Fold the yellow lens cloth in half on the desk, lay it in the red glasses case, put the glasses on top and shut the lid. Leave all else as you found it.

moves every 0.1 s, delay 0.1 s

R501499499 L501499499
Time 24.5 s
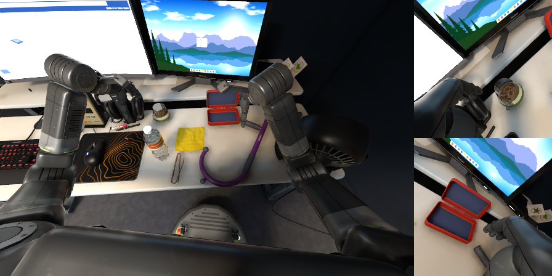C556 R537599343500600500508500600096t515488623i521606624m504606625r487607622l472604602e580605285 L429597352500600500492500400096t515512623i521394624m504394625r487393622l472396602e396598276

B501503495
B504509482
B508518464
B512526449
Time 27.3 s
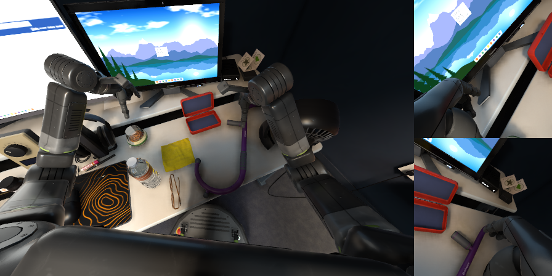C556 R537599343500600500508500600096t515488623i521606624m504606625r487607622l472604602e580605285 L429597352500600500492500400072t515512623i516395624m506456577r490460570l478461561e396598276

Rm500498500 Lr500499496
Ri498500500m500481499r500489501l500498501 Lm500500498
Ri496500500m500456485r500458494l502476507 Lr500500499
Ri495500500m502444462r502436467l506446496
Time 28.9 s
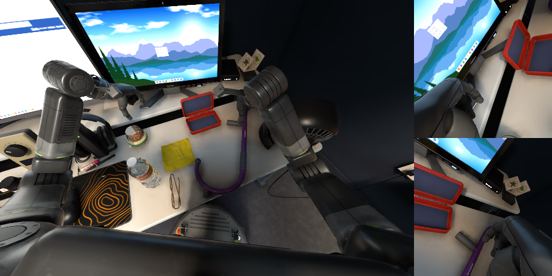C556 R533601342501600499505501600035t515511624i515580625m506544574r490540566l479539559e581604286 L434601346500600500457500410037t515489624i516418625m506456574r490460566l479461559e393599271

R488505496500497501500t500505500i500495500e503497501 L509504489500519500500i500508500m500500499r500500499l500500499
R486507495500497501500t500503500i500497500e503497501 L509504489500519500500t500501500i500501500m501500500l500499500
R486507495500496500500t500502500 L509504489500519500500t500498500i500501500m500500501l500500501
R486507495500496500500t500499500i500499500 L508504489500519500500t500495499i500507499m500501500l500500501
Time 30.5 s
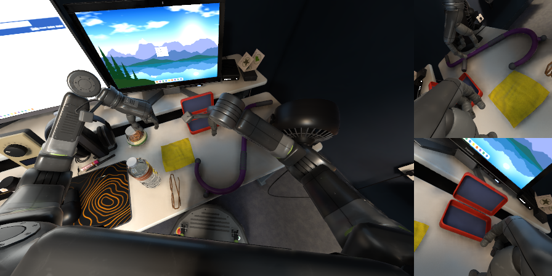C556 R507614335501600499484501599026t515519624i515575626m506543574r490540566l478539560e580599290 L447609331499600500400499493026t515482624i515425625m506457574r490460566l478461559e393597273

R484508495500496500500 L509504489500519500500e497492506
R483508495500496501500 L509504489500519500500e499493506
R484508495500496501500 L509504489500519500500e500494507
R484507495500496500500 L509504489500519500500e500493507
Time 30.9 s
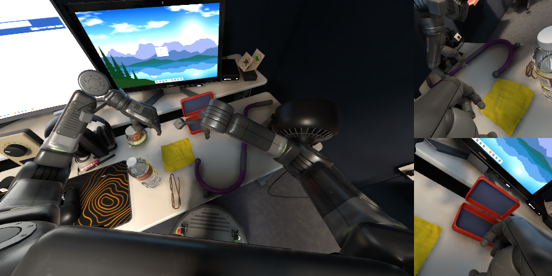C556 R499618333500600499478501598026t515519624i515575626m506543574r490540566l478539560e577599291 L451611326499600501403499524026t515482624i515425625m506457574r490460566l478461559e393594275

R484508494500496500500 L509505489500519500500e499491508
R484507495500496500500 L508506490500518500500e499490508
R484507495500496500500 L508507490500519500500e500491509
R485507495501497500500 L507508491500519500500e501491509
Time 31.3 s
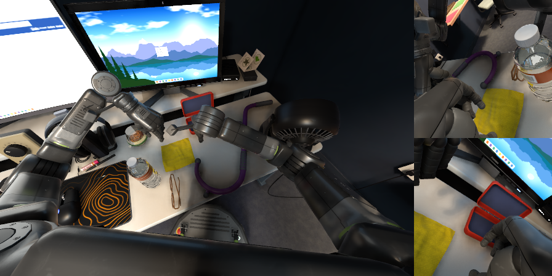C557 R493621332501600499473501596026t515519624i515575626m506543574r490540566l478539560e572600291 L453614323499600501411499546026t515482624i515425625m506457574r490460566l478461559e392590279

R486507495500497501500 L506509492500519500500e502491510
R485507495500496501500 L505510494500519500500e503492510
R485507496500496500500 L504511495500519500500e504493511
R487506496500497500500 L504511496500519500500e505493511
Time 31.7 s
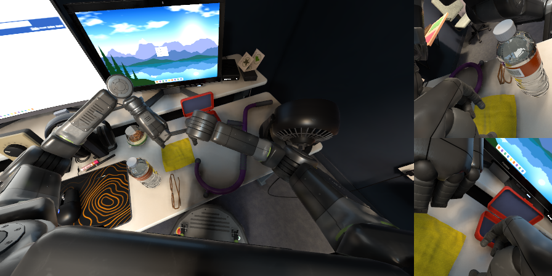C557 R487625330500600499468501595026t515519624i515575626m506543574r490540566l478539560e568601291 L455618320499600501427499569026t515482624i515425625m506457574r490460566l478461559e393587283

R491504497500498500500 L503512497500519500500e505492511
R493503497 L502512497500519500500e506492511
R494503497500498501500 L502513497500519500500e506493511
R494502497 L502512498500518500500e506493511
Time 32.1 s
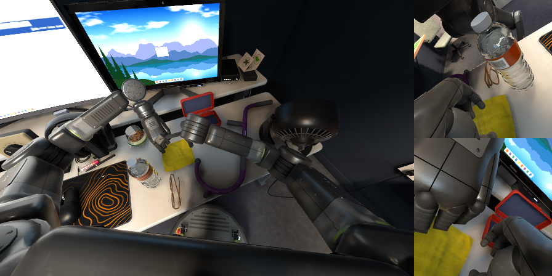C557 R483627329500600499465501594026t515519624i515575626m506543574r490540566l478539560e566601291 L456625319500600501451499587026t515482624i515425625m506457574r490460566l478461559e396584287

R495502497500498500500 L502511498500517501500e506493511
R496501498 L501508499500512501500e504494507
L501503499500506500500
hold
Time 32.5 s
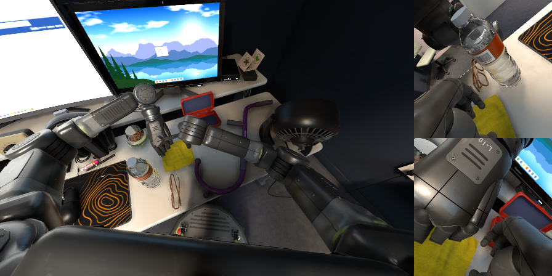C557 R481628329500600499464501593026t515519624i515575626m506543574r490540566l478539560e565602290 L456628319499600501464499593026t515482624i515425625m506457574r490460566l478461559e398582290

hold
hold
L501499499
R501498499
R502497498 L501498498
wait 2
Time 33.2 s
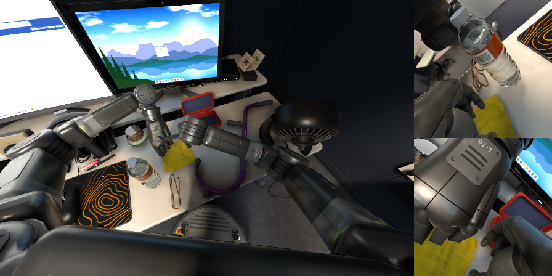C557 R482627328500600499464501593026t515519624i515575626m506543574r490540566l478539560e565602290 L456628319500600501464499593026t515482624i515425625m506457574r490460566l478461559e398582290

L501499499
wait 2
R500503499 L502503499
R499509499501499500500 L503509498501499500500
R499517498501498500500 L504516498501498500500
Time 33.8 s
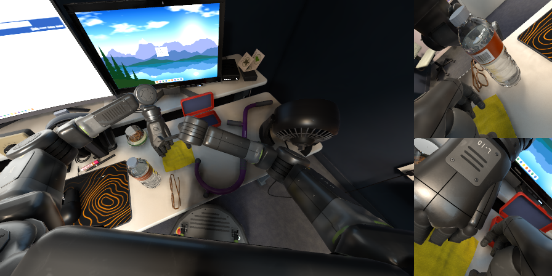C557 R481630329500600499463501593026t515519624i515575626m506543574r490540566l478539560e565602290 L457630319500600501464499593026t515482624i515425625m506457574r490460566l478461559e398583290

R499523498500497500500 L505522498500497500500
R499524497 L505523498
R499519498500499500500 L504519498500498500500
R500514498 L502515499
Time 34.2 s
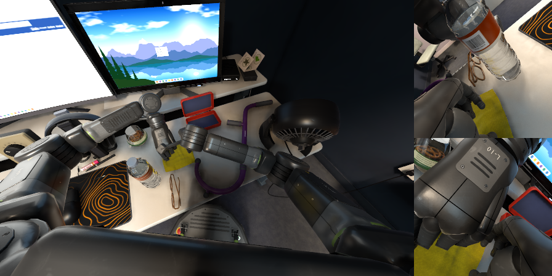C557 R480638328501600499461501592026t515519624i515575626m506543574r490540566l478539560e566606287 L458638318500600501461499592026t515482624i515425625m506457574r490460566l478461559e399586289

R500513499 L501513499
R501512499 L501512499
R501511499 L501511499
R501508499 L501508499
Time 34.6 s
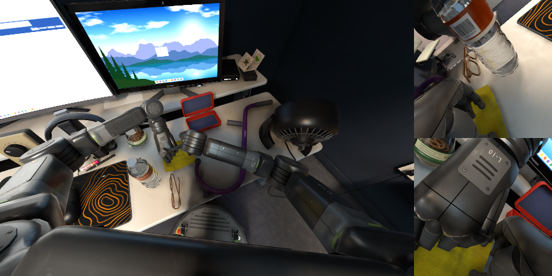C556 R480644328501600499461501592026t515519624i515575626m506543574r490540566l478539560e566608285 L458644318500600501460499592026t515482624i515425625m506457574r490460566l478461559e400589289

R501505499500499500500
Ri500501500
Li500498501
hold
Rt500503500i500497500 Lt500496500i500501501
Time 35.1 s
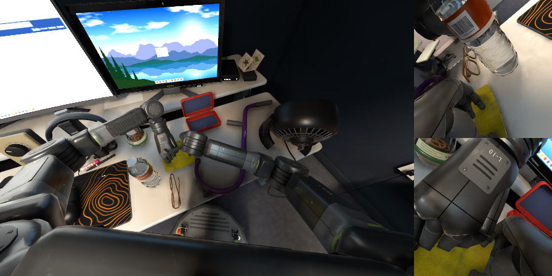C556 R480644329500600500460500592025t515519624i515575625m506543574r490540566l478539560e566608286 L458644319500600500461500592026t515482624i515426625m506457574r490460566l478461559e400589289

Rt500504500i500495500 Lt500495500i500503501
Lt500495500i500504500
Rt500504500i500495500 Lt500496500i500504500
Rt500504500i500494500 Lt500496500i500505500
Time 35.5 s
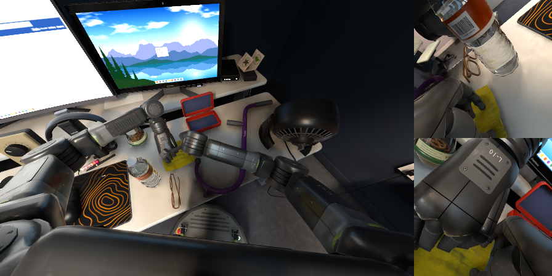C556 R480644329500600500460500592021t515522624i514574626m506543574r490540566l478539560e566608286 L458644319500600500461500592020t515478624i515428625m506457574r490460566l478461559e400589289

hold
Rt500503500i501493499 Lt500496500
Rt500503500i501492499 Lt500496500i500505500
Rt500503500 Lt500496500
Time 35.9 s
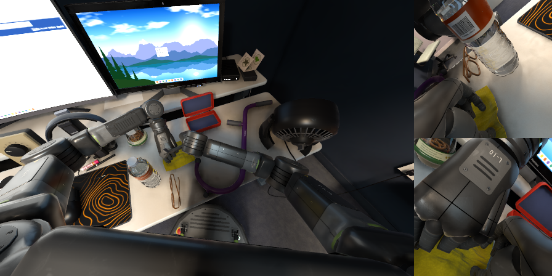C556 R480644329500600500460500592016t515525624i515569625m506543574r490540566l478539560e566608286 L459644319500600500461500592016t515474624i515429625m506457574r490460566l478461559e400589289

Rt500503500 Lt500496500i501505500
Rt500503500i500496500 Lt500496500i501505500
Rt500503500 Lt500496500i501506500
Rt500503500i500496500 Lt499496500
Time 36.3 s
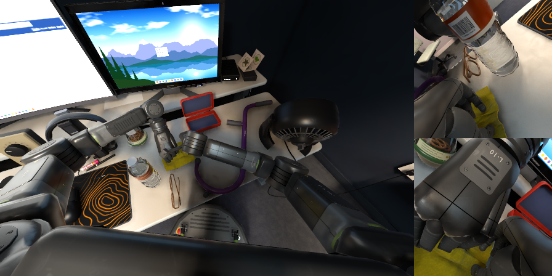C556 R480644329500600500460500592012t515528624i515566625m506543574r490540566l478539560e566608286 L459644319501600500461500592010t515469624i515432626m506457574r490460566l478461559e400589289

Rt500504500i500495500 Lt499496500i500506500
Lt500496500i500506500
Rt500503500i500495500 Lt500496500i500506500
Rt500503500i501494500 Lt500496500i501507500
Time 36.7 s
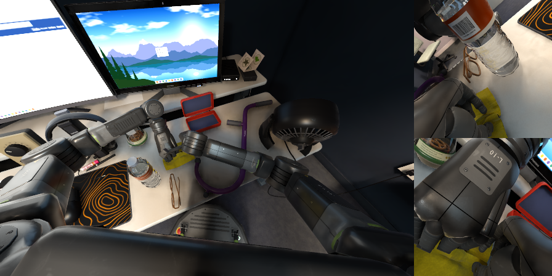C556 R480644329500600500460500592007t515531624i515564626m506543574r490540566l478539560e566608286 L459644319501600500461500592004t515465624i515435626m506457574r490460566l478461559e400589289

Rt500503500i501493499 Lt500496500i501508500
Rt500503500i501492499 Lt500496500i501508499
Rt500503500i501492499 Lt500496500i501509499
Rt500503500 Lt500495500i501508499
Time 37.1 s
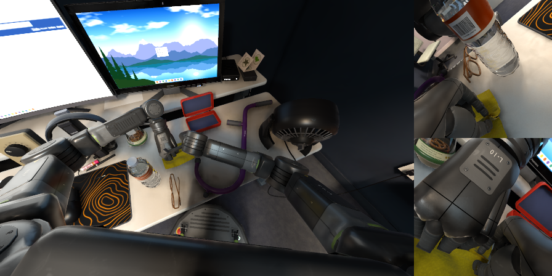C556 R480644329500600501460499592000t515535624i516558626m506543574r490540566l478539560e566608286 L459644319500600500461500592000t515460625i516444626m506457574r490460566l478461559e400589289

Rt500503501i501494500 Lt500494500
Rt500504500i501494499 Li500500499
Rt500504500i501493499 Lt501496499i501505499
Rt500506499i501493498 Lt501489496i502513496m500500499r500500498l501500499
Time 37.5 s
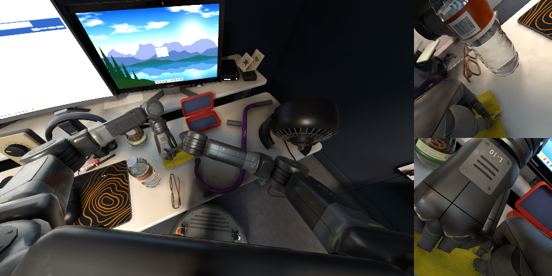C556 R480644329500600500460500592000t515538625i516554626m506543574r490540566l478539560e566608286 L459643319500600501460499592000t515459626i516444626m506457574r490460566l478461559e400589289

Rt500505500 Lt502482492i504521492m500500497r500500497l501500497
Rt500503499i501496499 Lt503477490i505524490
Rt501510497i502487496m500500498r500500499l500500498 Lm500500497r500500497l501500497
Rt502517493i504479492m500500497r500500497l501500497 Lm500500497r500500497l501500498
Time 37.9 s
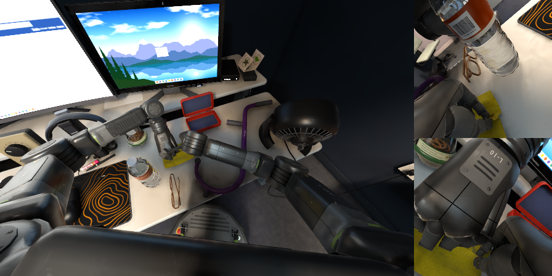C556 R480644329500600500460500592000t515539625i516554626m506543574r490540566l478539559e566608286 L459644319500600501461499592000t515460625i516446626m506457571r490460563l479461557e400589289

Rt502522491i504476490m500500497 Lm500500497l501500498
Rm500500497r500500497l501501497 Lm500500497r500500497l500500498
Rm500500497r500500497 Lm500500497l500500498
Rm500500497l501500498 Lm500500497r500499497l500500498
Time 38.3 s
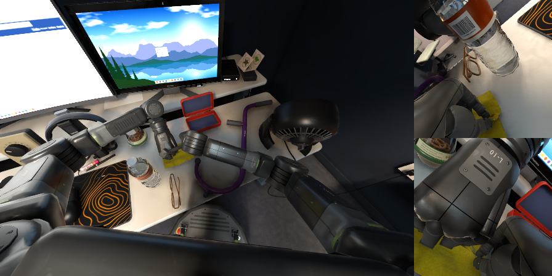C556 R480644329500600500460500592000t515539625i517552626m506544569r490540561l479540555e566608286 L459644319500600501461499592000t515460625i516446626m506456567r490460559l479461554e400589289

Rm500500497r500500497l500500498 Lm500500497l500499498
Rm500500497l500500498 Lm500500497r500499498
Rm500500497r500501497l500500498 Lm500499498r500499498l500499499
R501500499500500500500m500500497l500501498 L499501501501500501500l500499499
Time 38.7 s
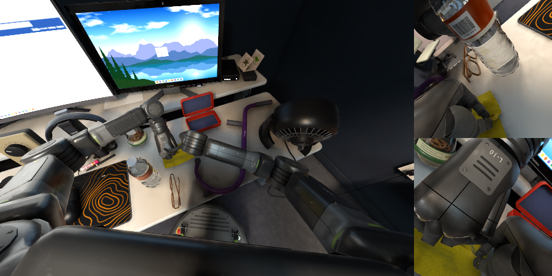C556 R480644329500600500460500592000t515539625i517552626m506544566r490540559l479540553e566608286 L459644319500600501461499592000t515460625i516446626m506456564r490459557l479460552e400589289

R501493499501500501500m500500497r500501498e503497503 L499494500502500502500m500499499r499499499
R501482500503501502500m500501498r500501498 L499483500504500502500r499498499l500499499
R502470500505501502500l500501499 L500470499505500502500
R501468505507500503500m500501499r499501499 L500467504507500503500
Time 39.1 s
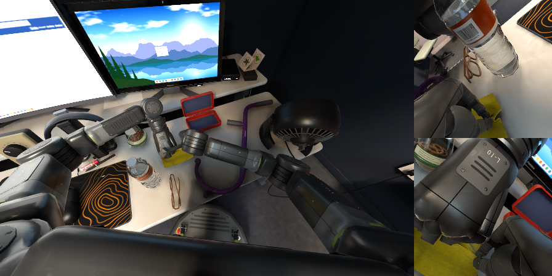C557 R480637328498600503461497592000t516539625i517552626m506544563r490541557l478541552e567606286 L458637318498600505461494592000t515460625i516446626m506455563r490457556l478458551e398586288

R499471514509500504500r499502499 L498471512509500504500
R497477522511500504500 L497477521511500505500
R496480525512500504500 L496481525511500505500
R497488521512500505500 L497488521511500505500e501489507
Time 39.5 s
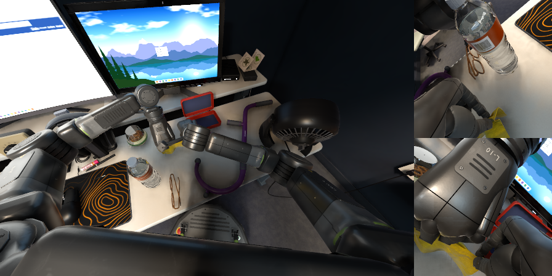C557 R478626338492598520461479590000t516539625i517552626m506545563r490543556l478542551e568603289 L456627328491597521462477589000t515460625i516446626m506455563r490457556l478458551e398581291

R500499512511500505500 L499499512511500505500
R503510500509500504500 L502509500510500504500
R505515489507500503500e512511488 L506515489506500502500
R507517483 L507517483503500501500
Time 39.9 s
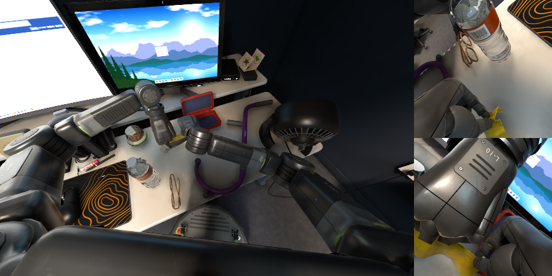C557 R479629339487595530463468587000t516539625i517552626m506545563r490543556l478542551e571606286 L457630329486594531463466586000t515460625i516446626m506455563r490457556l478458551e397581291

R509517482 L508517481
R508517481498500499500 L508516481498500499500
R508517482495500498500 L508516482496500498500
R507514485494500498500 L507515485494500498500
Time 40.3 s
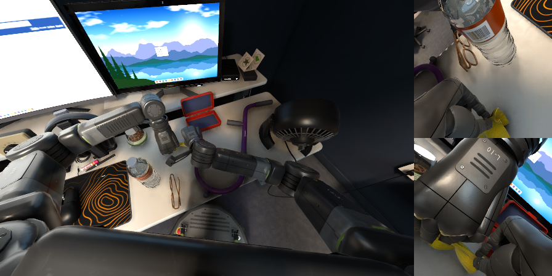C557 R482637332488595528462470588000t516539625i517552626m506545563r490543556l478542551e575610281 L460637322487595530463468587000t515460625i516446626m506455563r490457556l478458551e397584289

R506513488494500498500 L506513488494500498500
R504508492495500498500 L504508492495500498500
R502503496
hold
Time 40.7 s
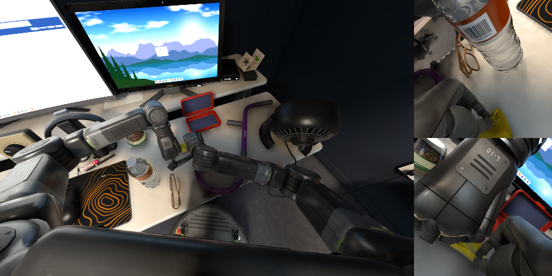C557 R484641328491597521462477589000t516539625i517552626m506545563r490543556l478542551e575611280 L461641318490597523462474589000t515460625i516446626m506455563r490457556l478458551e398586288

L500499499
hold
hold
hold
hold
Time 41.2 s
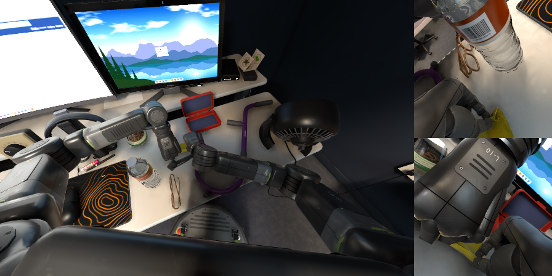C557 R484641328491597521462477589000t516539625i517552626m506545563r490543556l478542551e575611280 L461641318490597523462474589000t515460625i516446626m506455563r490457556l478458551e398586288

R501499499497500499500 L501498499497500499500i504522490
R502498498494500497500t501514494i502486494m500500502r500499502l500500501 L501498498494500497500t502485494i503514494m500500502r500501502l500501501
R502498498492500497500t500500498i499505500m500499506r500499504l501497503 L501497498492500496500t500501498i500499499m500501506r500502506l501502505
R502498497492500497500t499489499i497513499m500497509r501497507l501498507 L501498497492500497500t500512499i499489499m500503509r500501506l501502508
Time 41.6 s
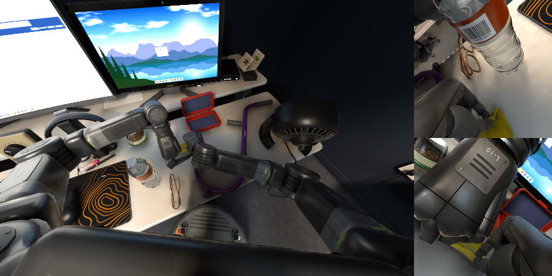C557 R484641327494599515461484591000t516539624i518553626m506544565r490542558l478541552e574610282 L461641317493598517461482590000t516460625i517445626m506456565r490458558l478459552e398587288

R502498497492500497500t499487500i497515499m500499508r500498508l501498506 L501498498492500497500t500514499i498487499m500501508r500501508
R501497497492500497500m500500503 L501498497492500497500t500513500i498487500m500500505r500501505
R501498497492500496500t500495500i499505500m500500502r500500502l500500502e494492508 L501497497492500497500t500506500i499495500l500500502
R502498497493500497500t500499500m500500502r500500501 L502497498493500497500t500501500m500499502
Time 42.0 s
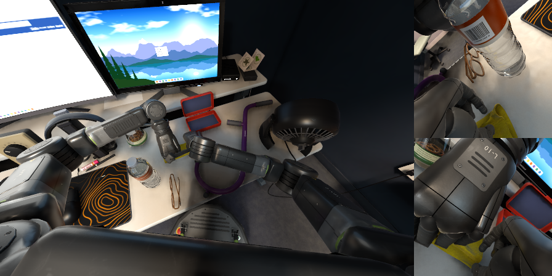C557 R484640326498600505461495592013t515527624i515567625m506543572r490540565l479539558e572608284 L462640316497600507461493592013t515473624i515433625m507457573r490460565l479461559e399587289

R501497498496500498500r500500501l500500501 L501498499496500498500
R501498499498500499500m500501501
hold
R501499499 L501499499500500500500
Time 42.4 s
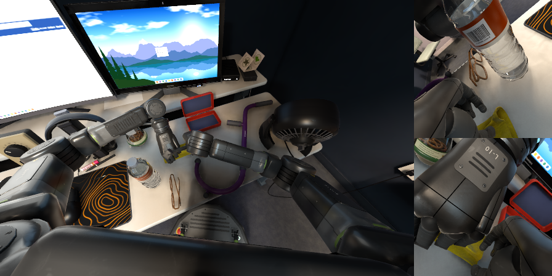C556 R485640326501600499461501592014t515526624i515567625m506543574r490540566l478539559e571607286 L462640316500600501461499592014t515473624i515433625m507456574r490460566l478461560e400588289

hold
R498499501500499500500 L499499501500499500500
R492499505500496500500 L494499503500496500500
R489501506500496501500 L493501504500495500500
R492505504501497500500 L495506503
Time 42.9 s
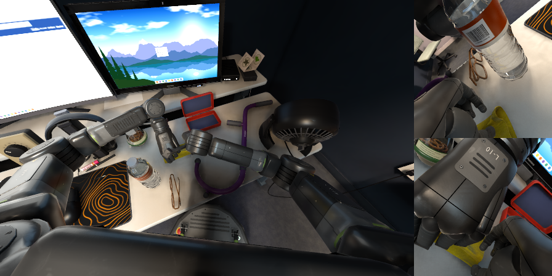C556 R482640328500600499457501590014t515526624i515567625m506543574r490540566l478539559e569606287 L460641317500600501457499590014t515473624i515433625m507456574r490460566l478461560e399588288

R497509501 L499509501
R500510500500499500500 L501510499
R501508500 L501508499
R501504499
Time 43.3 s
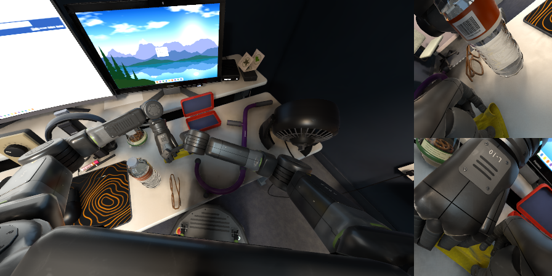C556 R481644328500600499456501590014t515526624i515567625m506543574r490540566l478539559e568607286 L460644318500600501456499590014t515473624i515433625m507456574r490460566l478461560e399589288

Rt501503500i501498500 Lt500495499i501505499m500500499l501500499
Rt501507499i501494499m500500498r500501498l501500498 Lt500491498i501509498m500500497r500500497l501500497
Rt501510498i502491498m500500497r500500497 Lt500489498i501511498
Rm500500497l501501497 Li501508498m500500497r500500497
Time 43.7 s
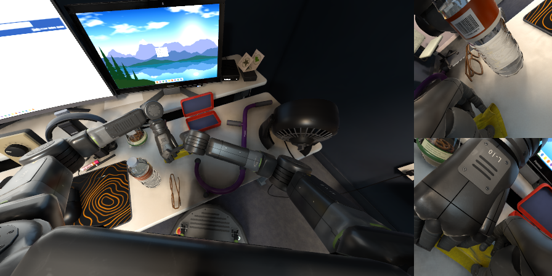C556 R481644329500600500456500590008t516530624i516564624m506544573r490540565l479539558e568607286 L459644318500600501456499590006t515468623i516438624m507456573r490460564l479461558e399589288

Rt500503500i500498500m500500497r500500497 Lm500500497r500500497l501500498
Rt500503499i500497499m500500497r500500497l501500498 Lt501495499i501505499m500500497l501500498
Rt501509497i501491497m500500497r500500497l500500498 Lt501493498i501507498m500500497r500500497l500500498
Rt501510497i501490497m500500497r500500497l500500498 Lt501493498i501507498m500500497r500499497l500500498
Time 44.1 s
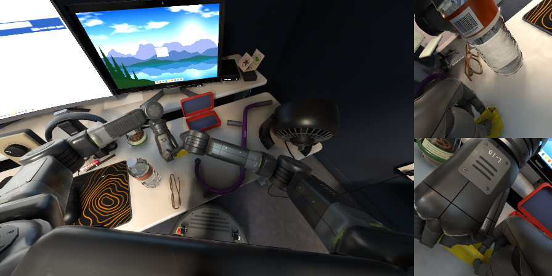C556 R481644328500600499456501590000t516538622i517556622m507544568r490540561l479540555e568607286 L459644318500600501456499590000t515461621i517445623m507456568r490460561l479461555e399589288

Rm500500497l500500498 L501501498t501492498i501508498m500500497l500500498
Rt500508498i501493498m500500497r500501497l500501498 Lm500500497r500499497l500499498
Ri501492498m500500497l500501498 Lt501491497i501509497m500500497l500499498
Rt501509497m500501498r500501498l500501498 Lt501490497i501510496r500499498
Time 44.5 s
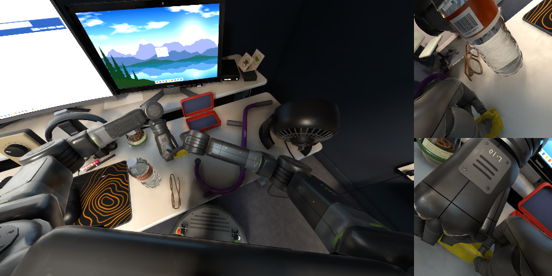C556 R481644328500600499456501590000t516539622i517555623m507544565r490541558l479540553e568607286 L460644318500600501456499590000t515461622i517446623m507456565r490459558l479460553e399589288

Rt501510497i502491497m500501498r500501498 Lt501489497m500499498l500499499
Ri502491497l500501499 Lr500499499
Rr499501499 Li502510496r500498499l500499499
Rt501511496i501490496r499502499 Li502511496
hold
Lt502489496
Rt501512496
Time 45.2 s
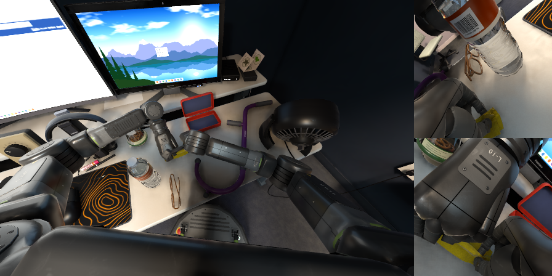C556 R481644328500600499456501590000t516539623i517554623m507545563r490543556l478542551e568607286 L460644318500600501456499590000t515460622i517446624m507455563r490457556l478458551e399589288

hold
R502498499 L501498499500500501500
R502490499501500501500 L501491498501500501500
R502480500503500501500i502489496 L501480499502500501500
R502469501504500502500 L502469500503500501500i502512496
R505463505504501502500e504487511 L504463504504500502500
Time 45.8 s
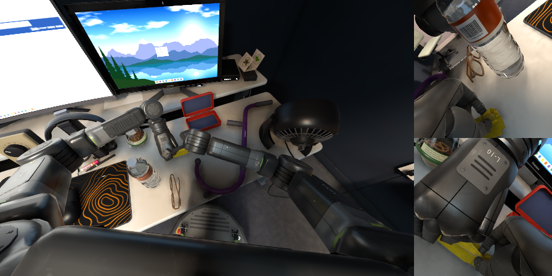C557 R481639328499600502456498590000t516539623i517554623m507545563r490543556l478542551e569606287 L460639317499600503456497590000t515460623i517446624m507455563r490457556l478458551e398586288

R509461512504501502500 L508461512504500502500t501488496i502512495
R514468521504501502500 L514467522504500502500t501487496i502512495
R519478530503501502500t501513496 L519478531504501502500e523487526
R523489535503501501500 L522489536503501502500e527483528
